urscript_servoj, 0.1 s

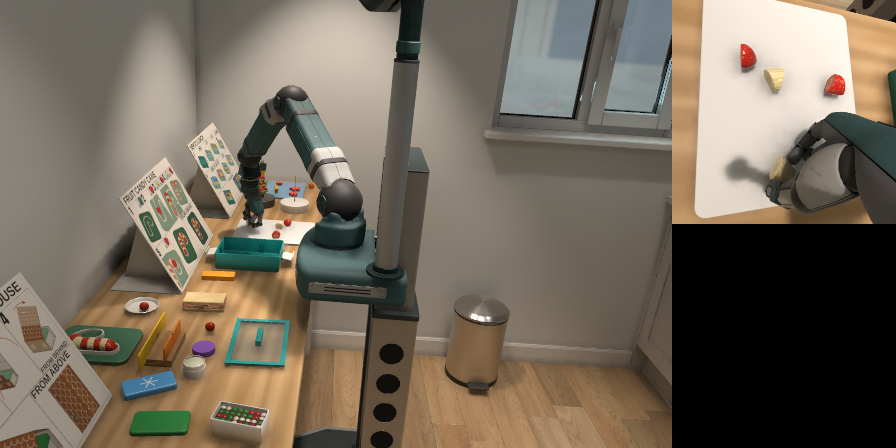R joints 55 47 87 46 166, 392 -489 898, 45 -40 -80, -60 53 -60, 2, tips 16 43 124, 16 77 108, 6 44 75. Torso joints 668. Base. Camera 31 1397 1621, 2 -93 -36, -100 -5 6
servoj([0.9638, 0.8278, 1.5151, 0.8014, 2.9011])
rq_move(249)
set_thumb([0.016, 0.043, 0.124])
set_index([0.016, 0.077, 0.108])
set_middle([0.006, 0.044, 0.075])
set_torso([0.668])
set_base([0.000, 0.000, 0.0000])

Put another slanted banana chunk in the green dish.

servoj([0.9618, 0.7791, 1.5369, 0.8276, 2.8901])
rq_move(255)
set_thumb([0.017, 0.051, 0.121])
set_index([0.016, 0.074, 0.107])
set_base([0.000, 0.000, 0.0002])
